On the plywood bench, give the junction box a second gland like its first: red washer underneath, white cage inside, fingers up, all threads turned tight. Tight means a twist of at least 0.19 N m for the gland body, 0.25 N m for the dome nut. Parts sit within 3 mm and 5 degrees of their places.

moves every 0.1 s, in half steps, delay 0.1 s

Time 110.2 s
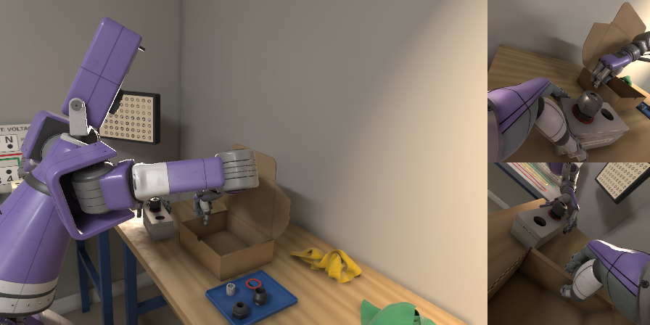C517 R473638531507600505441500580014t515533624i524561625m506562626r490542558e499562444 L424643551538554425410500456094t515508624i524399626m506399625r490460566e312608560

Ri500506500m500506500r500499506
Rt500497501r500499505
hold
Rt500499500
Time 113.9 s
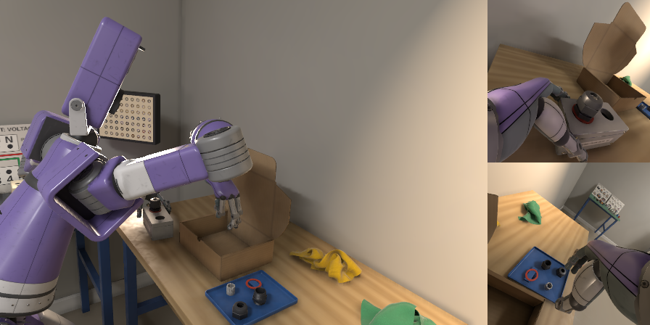C517 R495605466500600500561500421057t515511625i524582625m506582626r490540566e492546414 L424643551538554425410500456094t515508624i524399626m506399625r490460566e312608560

R545528482499430499500
R544534486500430500500
R545544491501430499500e470574418
R547558495501432499500e466574426
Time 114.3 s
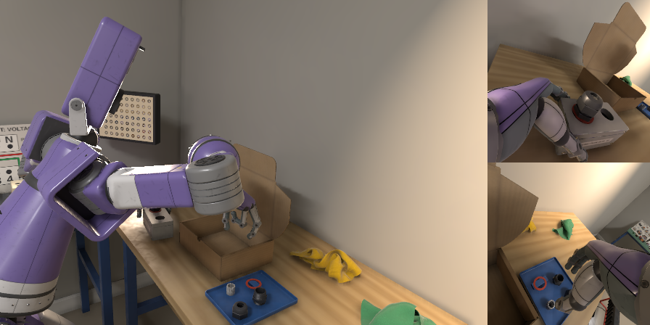C517 R504610462499600500592500461057t515511625i524582625m506582626r490540566e489556397 L424643551538554425410500456094t515508624i524399626m506399625r490460566e312608560

R545578499501434499500
R537588502500446500500
R526590505500464500500
R514582505503478500500
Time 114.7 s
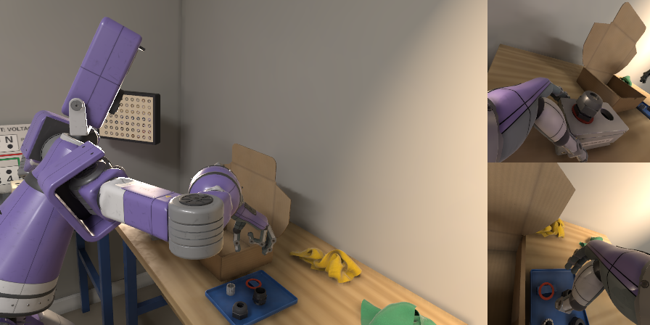C517 R513624461500600499600500505057t515511625i524583625m506582626r490540566e482569385 L424643551538554425410500455094t515508624i524399626m506399625r490460566e312608561

R506562503503490500500
R501540501
hold
R500506500
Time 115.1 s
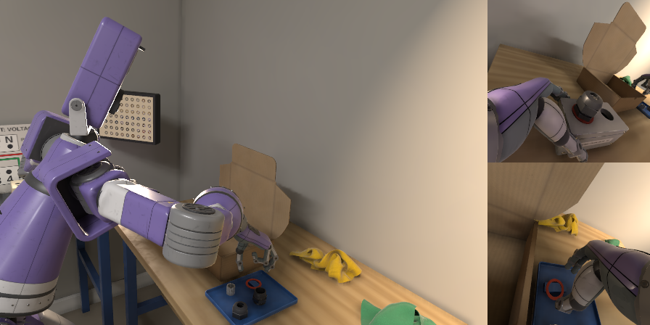C517 R515638462500600500599500515057t515511625i524583625m506582626r490540566e482572385 L424643551538554425410500456094t515508624i524399626m506399625r490460566e312608561

hold
hold
R501516501
R503532503
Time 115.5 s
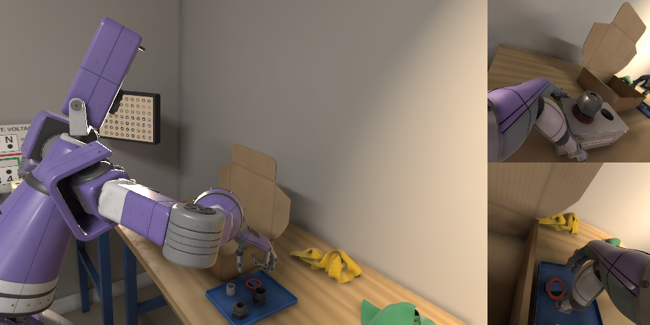C517 R515639462500600500599500515057t515511625i524583625m506582626r490540566e482573385 L424643551538554425410500456094t515508624i524399626m506399625r490460566e312608561

R503546503
R501550499e506516511
R500544497
R499530499
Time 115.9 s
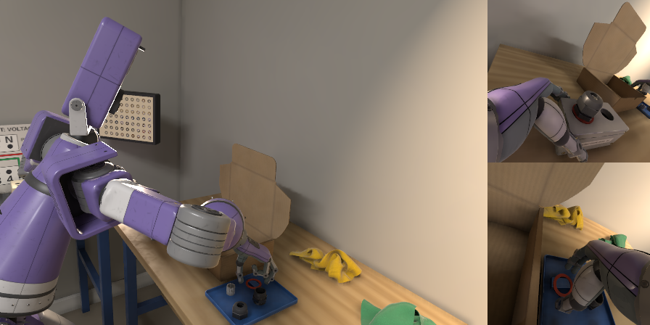C517 R515648462500600500599500515057t515511625i524583625m506582626r490540566e484574387 L424643551538554425410500455094t515508624i524399626m506399625r490460566e312608561

R500514503
Rm500501500
Rt501500500
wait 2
R499502499t502501500
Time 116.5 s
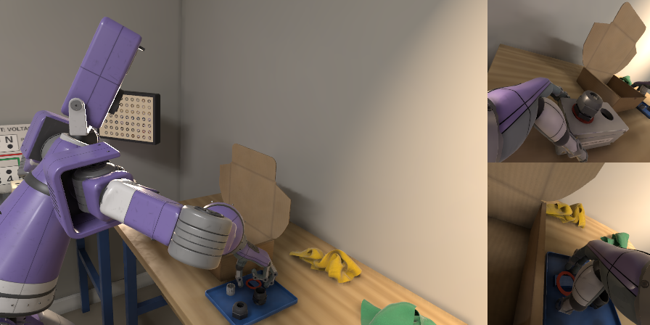C517 R515650463500600500599500515057t514510624i524583625m506582625r490540566e485575388 L424643551538554425410500456094t515508624i524399626m506399625r490460566e312608561

R499498499t502503500i500497500m500498500
Rt501505500i500495500m500495500
Rt500505500i500495500
Rt500504500i500495500m500495500
Rt500504500i500495500m500495500
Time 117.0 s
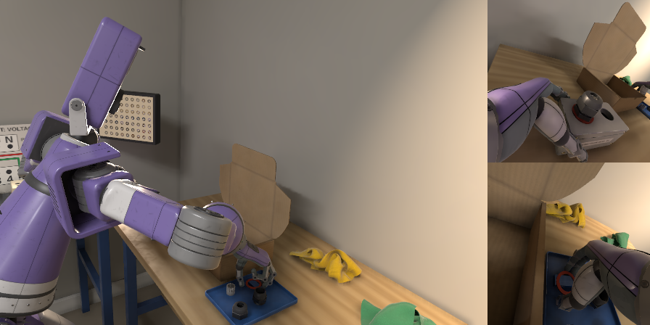C517 R515650462500600500599500515047t515515624i524578625m506578625r490540566e484575388 L424643551538554425410500456094t515508624i524399626m506399625r490460566e312608561

Rt500504500i500495500m500495500
Rt500504500i500495500m500501500
Rt499500500i500499500m501500500
Rt500505499i499498499m500497499r500500499
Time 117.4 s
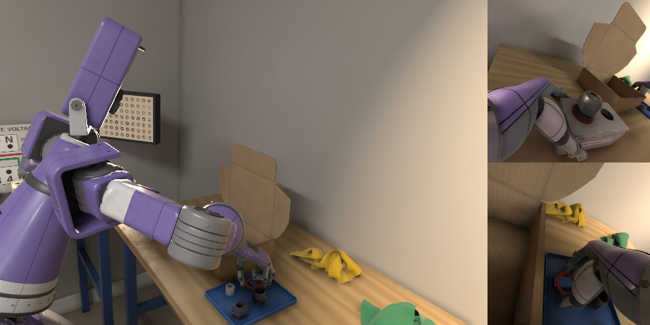C517 R515650462500600500599500515041t515518625i524573626m506575625r490540566e484575387 L424643551538554425410500456094t515508624i524399626m506399625r490460566e312608561

Rt501507499i499497499m500495499r500500497
hold
Rt501507499i500496499r500500497
Ri500496500r500500497
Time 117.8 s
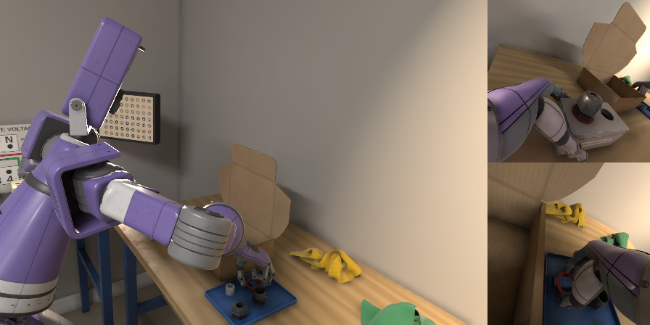C517 R515650462500600500599500515040t515519624i523573625m506574625r490540563e484575387 L424643551538554425410500456094t515508624i524399626m506399625r490460566e312608561

Rr500500497
hold
R500496500r500501498
R500478500
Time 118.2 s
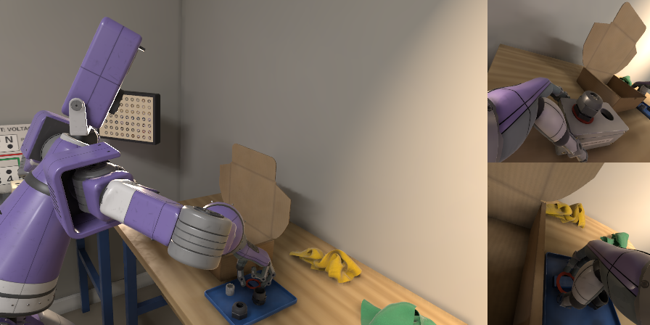C517 R515650462500600500599500515039t515519624i524573626m506574625r490540560e484575387 L424643551538554425410500456094t515508624i524399626m506399625r490460566e312608561

R500454503
R497426509500496500500r500501498
R493408519500494500500
R485406536500490500500
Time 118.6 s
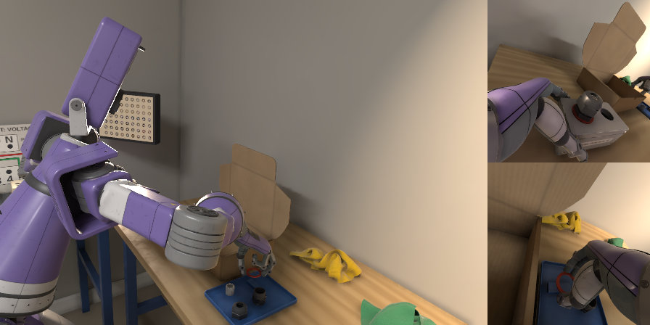C517 R515638463500600500599500516039t515519624i524573626m506574625r490542558e483574386 L424643551538554425410500456094t515508624i524399626m506399625r490460566e312608561

R478416554499486501500
R470426571499482501500
R465440583500480500500e538458564
R459452588500476500500e537452574
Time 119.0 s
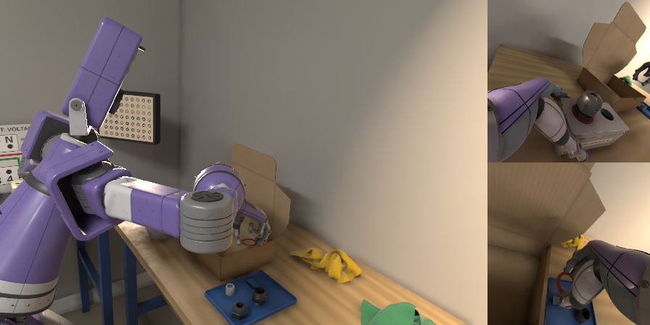C517 R510622475500600500596500526039t515519624i524573626m506574625r490542557e487569391 L424643551538554425410500456094t515508624i524399626m506399625r490460566e312608561

R455462590500474500500
R449470590500474500500
R445474589501474501500
R438480587501472501500
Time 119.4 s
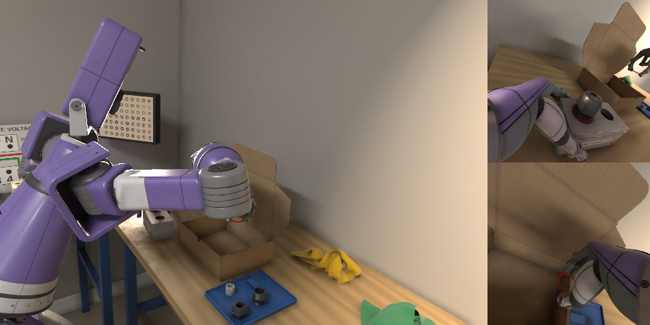C517 R500614494500600500590500543039t515519624i524573626m506574625r490542557e494560407 L424643551538554425410500456094t515508624i524399626m506399625r490460566e312608561

R432484582500472500500e514470583
R426488576500472500500e509470583
R421490571501472501500e503476583
R412494565501470501500e500480581
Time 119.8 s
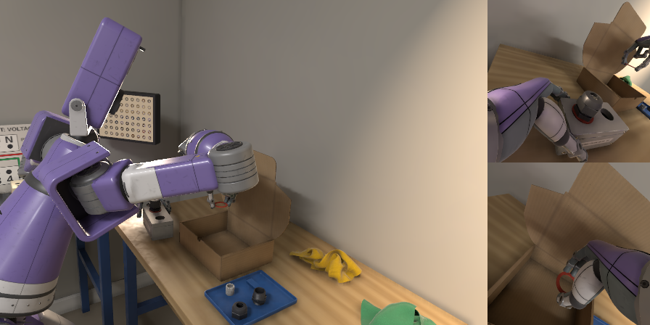C517 R486611510500600499580500560039t515519624i524573626m506574625r490542557e497554425 L424643551538554425410500456094t515508624i524399626m506399625r490460566e312608561

R408498558501470501500
R406502551500472500500
R403506546500472500500
R402510539501474501500
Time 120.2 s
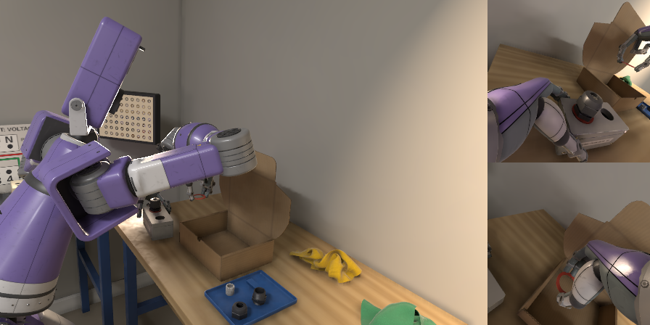C517 R466611522500600499565500576039t515519624i524573626m506574625r490542557e496550442 L424643551538554425410500456094t515508624i524399626m506399625r490460566e312608561

R399516533501474501500
R399522530500474500500e476500585
R401528527500474500500e472504584
R418540521501480501500e474516573
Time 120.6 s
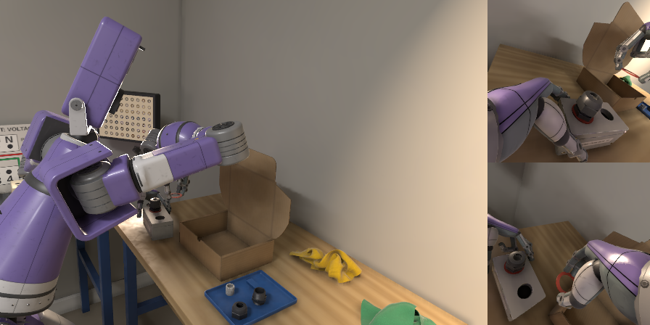C517 R445614529501600500550500587039t515519624i524573626m506574625r490542557e492550460 L424643551538554425410500456094t515508624i524399626m506399625r490460566e312608561

R435550515501484501500e480528561
R462548508e487530543
R485540505500496500500e493524524
R499522501
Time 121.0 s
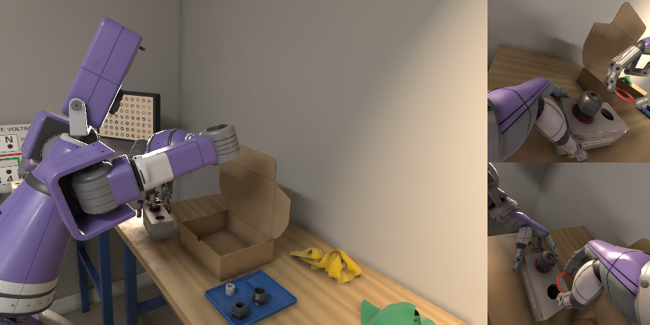C517 R434624532500600500542500591039t515519624i524573626m506574625r490542557e488554473 L424643551538554425410500456094t515508624i524399626m506399625r490460566e312608561

hold
hold
hold
R500512500
R501526499
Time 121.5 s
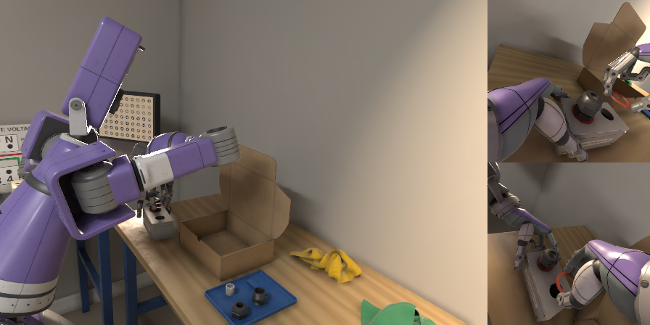C517 R434625532500600500541500591039t515519624i524573626m506574625r490542557e487556474 L424643551538554425410500456094t515508624i524399626m506399625r490460566e312608561

R500536500
R500536500
R500530500
R501520499t500505499m500498499
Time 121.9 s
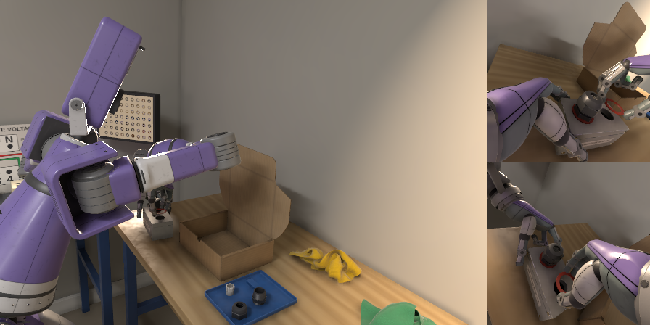C517 R434632532500600500541500591039t515519624i524573626m506574625r490542557e488560475 L424643551538554425410500455094t515508624i524399626m506399625r490460566e312608561

R500510500t500502500i500499500m500499500
Rt500499500i500501500m500501500
Rt500499500i500502500m500502500
Rt500498500i500502500m500502500
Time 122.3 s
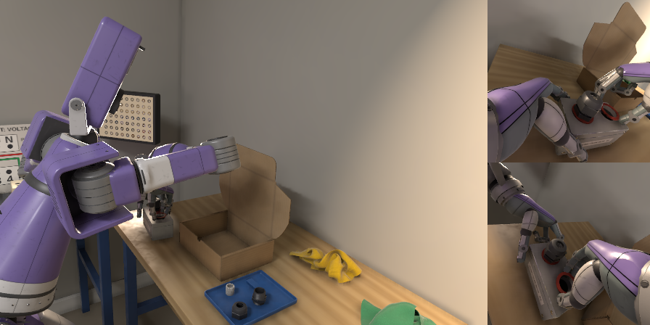C517 R434635532500600500541500591041t515518624i524573626m506574625r490542557e488562476 L424643551538554425410500456094t515508624i524399626m506399625r490460566e312608561

Rt500498500i500503500m500503500
Rt500495500i500507500m500505500r500500501
Rm500505500r500499505
Rm500504500r500498506
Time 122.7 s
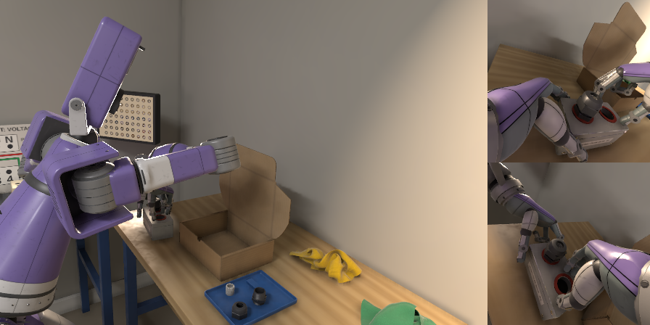C517 R434635532500600500541500591048t515515624i524578626m506578625r490542557e488562476 L424643551538554425410500456094t515508624i524399626m506399625r490460566e312608561

Rr500499505
Rt500499500r500500504
Rr500500503
hold
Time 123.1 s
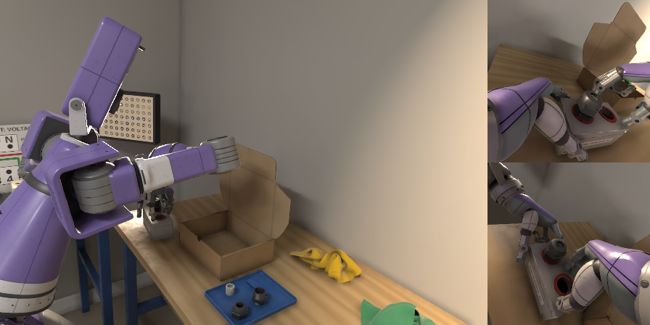C517 R434635532500600500541500591055t515512624i524582626m506582625r490540564e488562476 L424643551538554425410500456094t515508624i524399626m506399625r490460566e312608561

hold
R500494500
R501482499
R515464493500502500500
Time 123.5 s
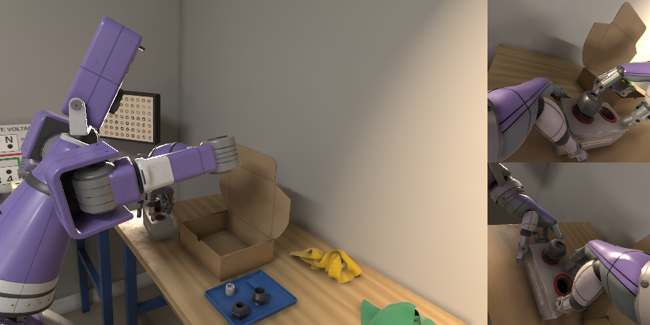C517 R434634532500600500541500591055t515512624i524582626m506582625r490540566e488562476 L424643551538554425410500456094t515508624i524399626m506399625r490460566e312608561

R535450487500504500500
R565452476500508500500
R587466464500510500500t500503500i500497500m500497500
R598478459500512500500t500505500i500495500m500495500
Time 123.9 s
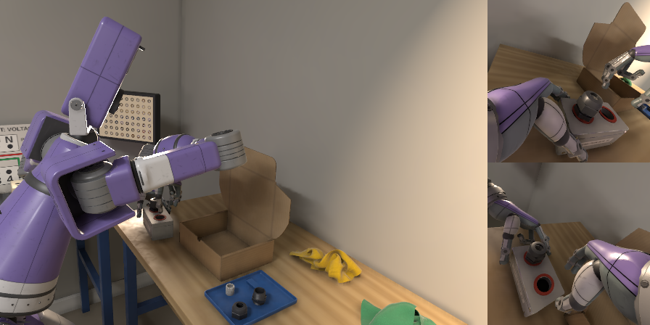C517 R443625528500600500545500589055t515512624i524582626m506582625r490540566e491556467 L424643551538554425410500456094t515508624i524399626m506399625r490460566e312608560

R604484456500514500500t500505500i500495500m500495500e528492385
R598490453500514500500t500504500i500495500m500495500e519498388
R595492450500512500500t500499500i500499500m500499500e511502388
R597494446500512500500t500504500i499497500m500498500r500500499
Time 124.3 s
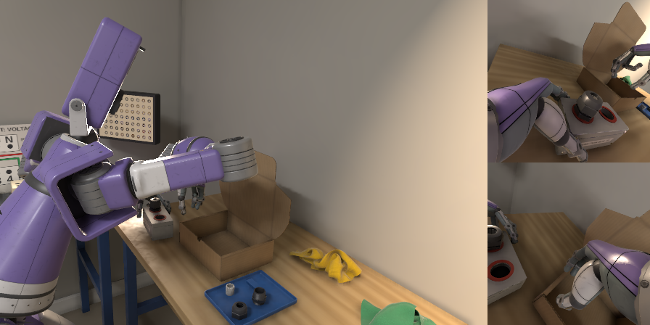C517 R464622519500600500553500585043t515517624i524575626m506575625r490540566e498555443 L424643551538554425410500455094t515508624i524399626m506399625r490460566e312608561

R597498440500514500500t500501500i500499500r500500501
R591500435499514499500t500502500i500498500r500500501
R585500429499514499500t500501500i500500499
R578500425500514500500
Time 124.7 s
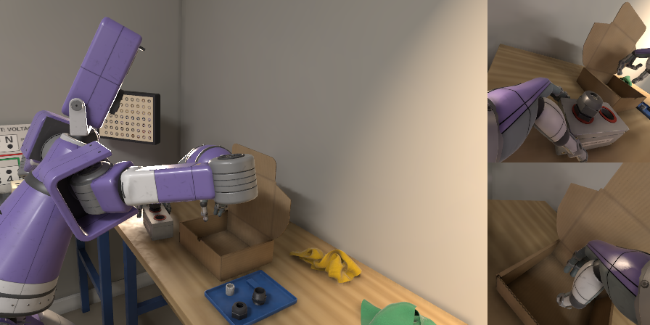C517 R483621506500600500561500580040t515519624i524574626m506574625r490540566e497558420 L424643551538554425410500455094t515508624i524399626m506399625r490460566e312608561

R575502419500514500500e466526397
R571506412499514499500e459528402
R563506411499514499500i500500501e453532407
R561510406500514500500
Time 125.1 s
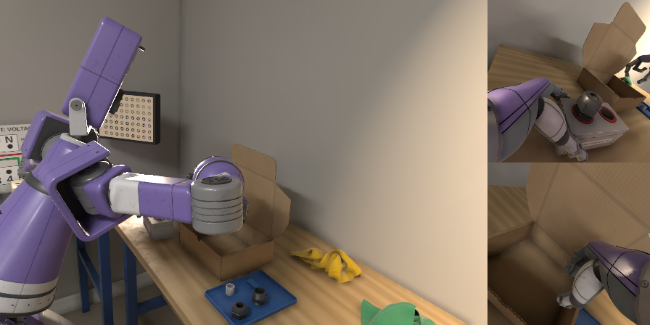C517 R499622489500600500568500573040t515519624i524574625m506574625r490540567e491564398 L424643551538554425410500455094t515508624i524399626m506399625r490460566e312608560

R555510403500514500500
R549514403499514501500
R545516402497514500500
R541520403499512499500
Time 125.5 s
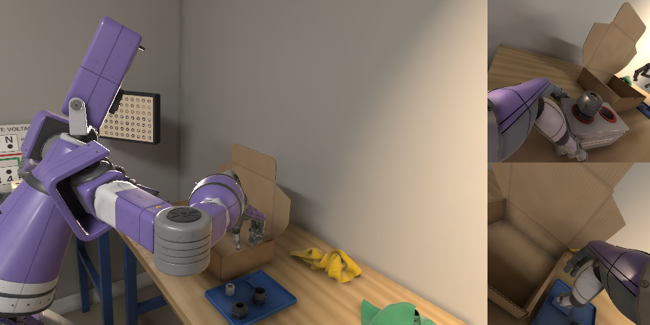C517 R510624469499600500575500566040t515519624i523574626m506574625r490540567e478573380 L424643551538554425410500455094t515508624i524399626m506399625r490460566e312608560

R538526403500512500500e430544449
R535538412500512500500
R527546432500508500500
R515546459499504499500
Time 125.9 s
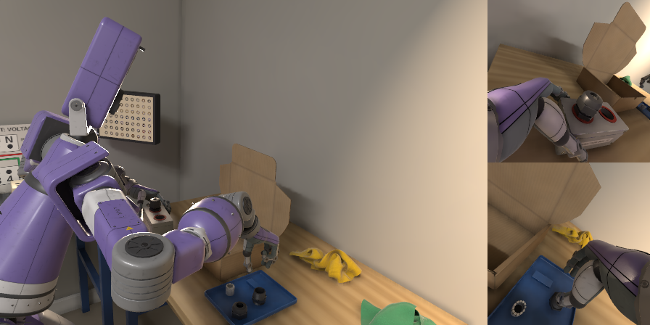C517 R517631450500600501580500560040t515519624i523574626m506574625r490540567e464581369 L424643551538554425410500456094t515508624i524399626m506399625r490460566e312608561

R507538481
R501522496
hold
hold
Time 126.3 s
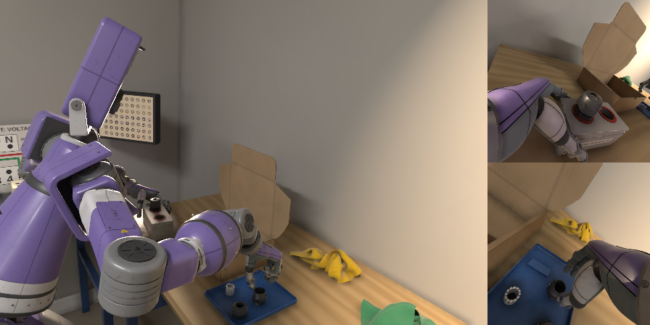C517 R519637446500600500581500559040t515519624i523574626m506574625r490540567e461582367 L424643551538554425410500456094t515508624i524399626m506399625r490460566e312608561

hold
R499510501
R496520501
R496530501
R499532501
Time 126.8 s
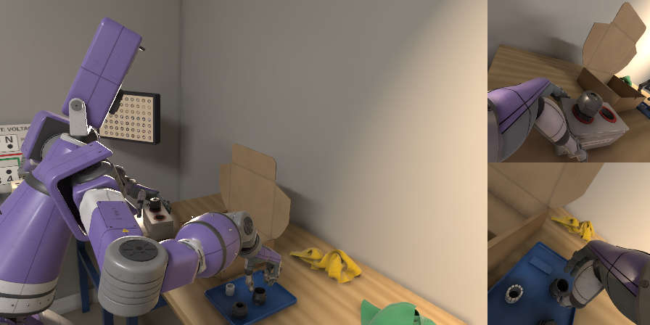C517 R518640446500600500581500559040t515519624i523574626m506574625r490540567e461582367 L424643551538554425410500456094t515508624i524399626m506399625r490460566e312608561

R500528500
R500518500500502500500
R500510500
hold
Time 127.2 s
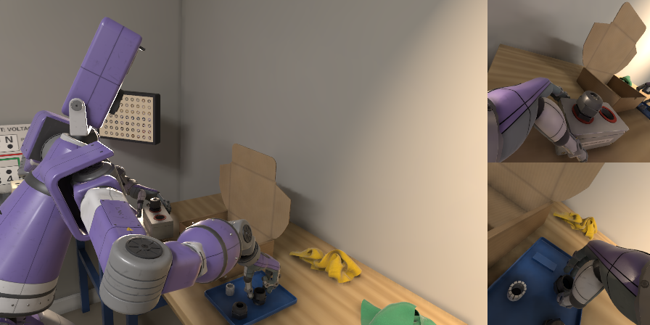C517 R518645447500600500581500558040t515519624i523574626m506574625r490540567e462582368 L424643551538554425410500456094t515508624i524399626m506399625r490460566e312608561

hold
Rt500503500i500496500m500498500
Rt500505500i500494500m500495500
Rt500505500i500494499
Rt500505500i500493500m500495500
